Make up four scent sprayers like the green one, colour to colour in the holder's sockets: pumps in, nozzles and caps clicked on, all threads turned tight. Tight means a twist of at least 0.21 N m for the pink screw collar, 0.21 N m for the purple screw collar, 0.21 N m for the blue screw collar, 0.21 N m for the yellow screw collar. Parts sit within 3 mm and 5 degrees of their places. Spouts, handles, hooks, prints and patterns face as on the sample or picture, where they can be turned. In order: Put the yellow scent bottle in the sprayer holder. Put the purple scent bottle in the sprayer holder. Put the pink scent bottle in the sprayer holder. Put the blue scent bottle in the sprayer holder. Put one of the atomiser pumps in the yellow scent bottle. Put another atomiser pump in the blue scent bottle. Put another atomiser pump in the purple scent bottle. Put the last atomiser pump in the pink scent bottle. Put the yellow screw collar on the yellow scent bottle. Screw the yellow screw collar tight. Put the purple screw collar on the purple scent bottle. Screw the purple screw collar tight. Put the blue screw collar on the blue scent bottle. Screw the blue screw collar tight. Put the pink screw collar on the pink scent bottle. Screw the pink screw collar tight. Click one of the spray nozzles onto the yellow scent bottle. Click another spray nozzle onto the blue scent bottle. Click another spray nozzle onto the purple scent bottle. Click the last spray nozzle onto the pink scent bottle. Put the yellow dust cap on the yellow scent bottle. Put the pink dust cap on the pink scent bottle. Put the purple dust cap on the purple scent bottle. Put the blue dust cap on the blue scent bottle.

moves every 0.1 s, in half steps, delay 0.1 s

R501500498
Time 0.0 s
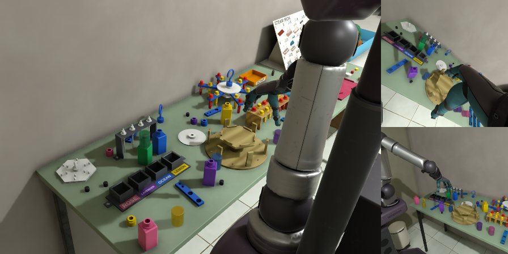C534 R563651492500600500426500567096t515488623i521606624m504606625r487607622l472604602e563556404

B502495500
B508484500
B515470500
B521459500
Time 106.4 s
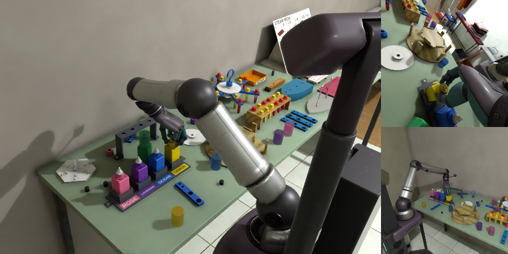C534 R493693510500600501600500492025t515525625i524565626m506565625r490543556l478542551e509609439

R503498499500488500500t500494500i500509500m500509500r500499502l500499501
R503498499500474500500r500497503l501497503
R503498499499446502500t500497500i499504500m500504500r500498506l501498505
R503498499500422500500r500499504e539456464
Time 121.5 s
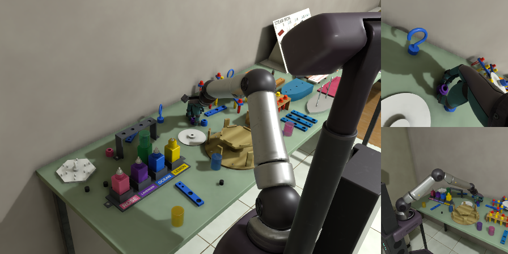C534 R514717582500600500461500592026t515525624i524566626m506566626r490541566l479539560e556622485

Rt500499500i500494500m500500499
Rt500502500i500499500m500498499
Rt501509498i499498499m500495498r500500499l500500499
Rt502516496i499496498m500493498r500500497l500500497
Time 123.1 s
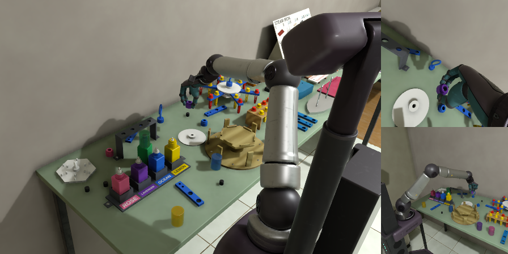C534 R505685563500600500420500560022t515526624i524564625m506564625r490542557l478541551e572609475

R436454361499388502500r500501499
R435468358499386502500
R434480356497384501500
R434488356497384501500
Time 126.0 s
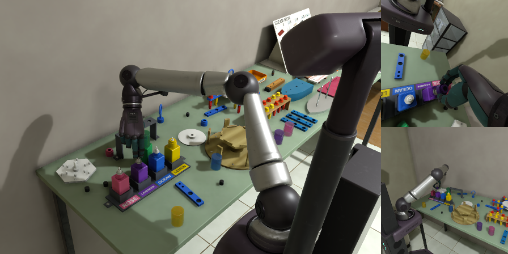C534 R467683481500600500512500401022t515527624i524564625m506564625r490542556l478541551e544624484

Rt500516496m500490496
hold
hold
R503506499499498502500
R503514499
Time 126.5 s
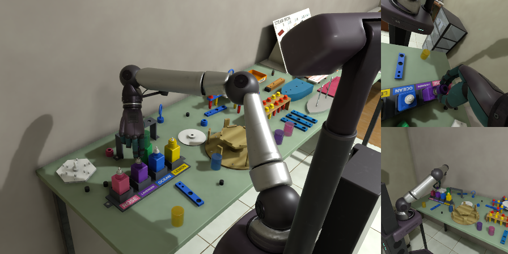C534 R467683481500600500512500401022t514526624i524563625m506564625r490542556l478541551e544624484

R503526499
R503536499
R503538499
R503536499
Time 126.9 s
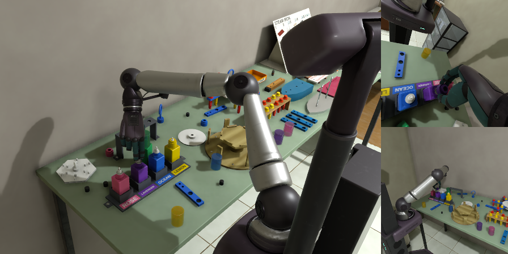C534 R467687481500600500513500401022t514526624i524563625m506564625r490542556l478541551e544626485

R503526499
R503518499t502517496
hold
hold
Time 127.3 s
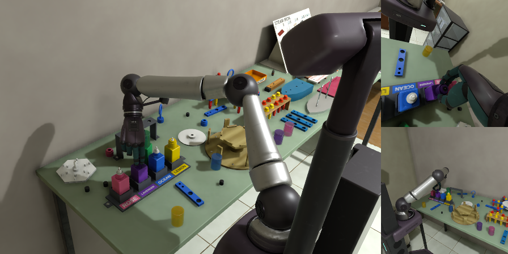C534 R467690481499600500513500401022t514525624i524562625m506563624r490542556l478541551e544627486

R502510501
hold
hold
R500494500
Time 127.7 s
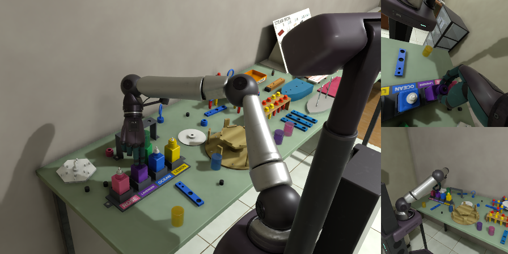C534 R467691481499600500513500401022t514525625i524562625m506562624r490542556l478541551e544627486

R500478500
R500464500
R501454498t503518495i499494498m500492497
R503458497
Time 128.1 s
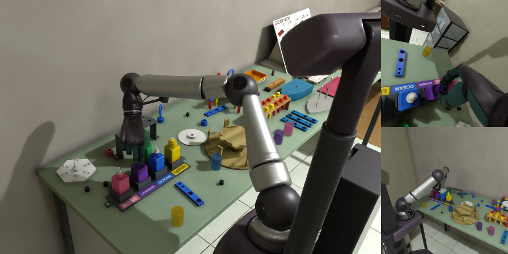C534 R466688481500600500512500401022t514526625i524563625m506563625r490542556l478541551e544625485

R501468498501500498500
R503482499
hold
hold
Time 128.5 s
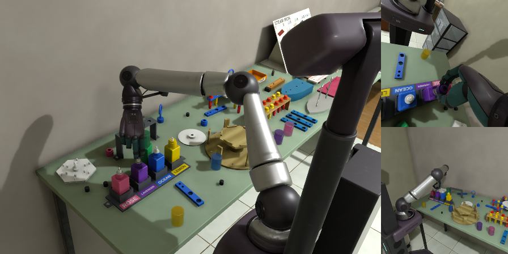C534 R467683481500600500512500401022t516526624i524563625m507563625r490542556l478541551e543624484

hold
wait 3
R501506498499500502500
R499514497
R499528497
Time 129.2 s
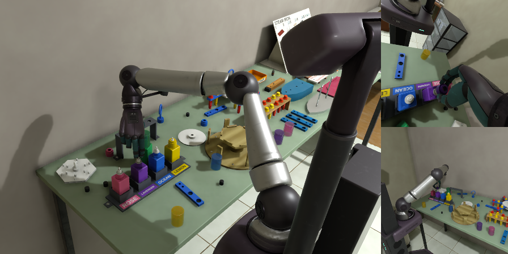C534 R466684481500600500512500401022t516526624i524563625m507563625r490542556l478541551e544624484

R499536497
R501540498
R503536499
R503528499t500517495m499491496
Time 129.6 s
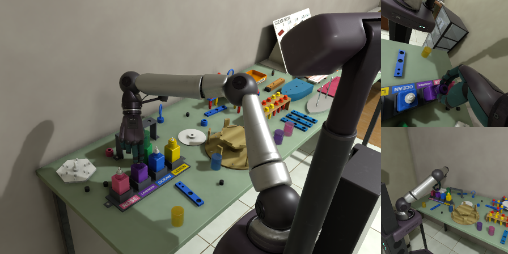C534 R466690480500600500512500401022t516526624i524563625m507563625r490542556l478541551e543626486

R504518500
R503510499
hold
hold
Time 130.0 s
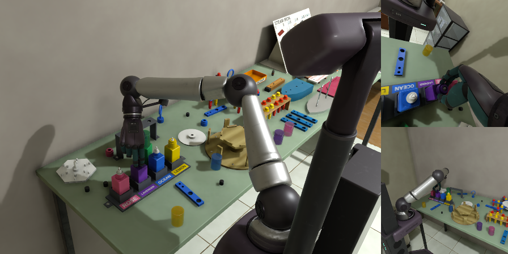C534 R466692480500600500512500401022t515526624i524563625m506563625r490542556l478541551e543627486

R503500499
hold
R503500499500508500500
R502498501500520500500
R504498502500544500500
R504498502500568500500e562474497
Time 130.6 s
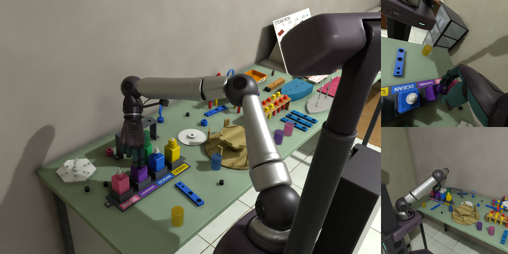C534 R466692480500600500506500400022t514526624i524563625m506563625r490542556l478541551e546626486

R503498499500590500500
R503498499500606500500
R503498499500614500500
R503498499499618502500
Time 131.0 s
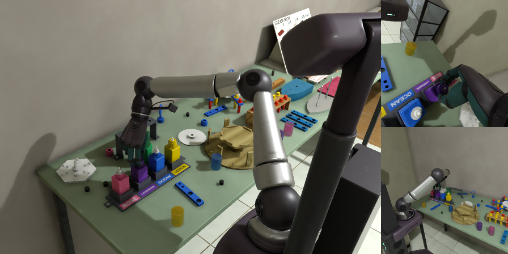C534 R467692481500600500459500409022t514527624i524563625m506564625r490542556l478541551e558618483

R503498499501620503500
R502500501501620503500
R502500501502620501500t503517496
R502500501500620500500
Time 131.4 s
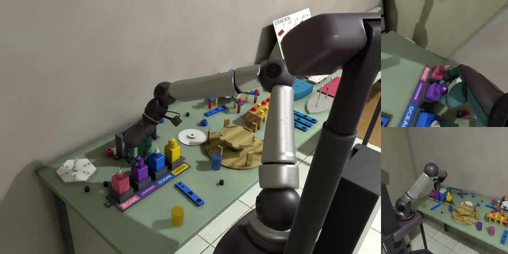C534 R466692481500600500408500461022t514527624i524563625m506564625r490542556l478541551e566603469

R503500499500616500500
R503500499502610501500
R504500500502602501500e436440361
R504500500502590501500
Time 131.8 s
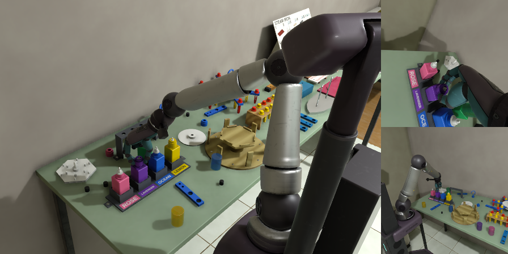C534 R466692481501600500403501522022t514527624i524563625m506564625r490542556l478541551e559590447

R504498500501580503500e442472394
R503498499502574501500e449482409
R503498499502572501500
R503500499502572501500e455496436
